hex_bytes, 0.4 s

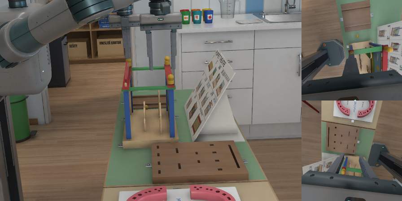R 23 352 1434, 1 100 0, -100 1 -1, 60. L -110 405 1847, 2 100 0, 100 -2 2, 0. Base. Camera 660, -1 31 95, 100 4 0

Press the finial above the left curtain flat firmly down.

7FC7F480680080080088881981E6D5800800800E7F800800800
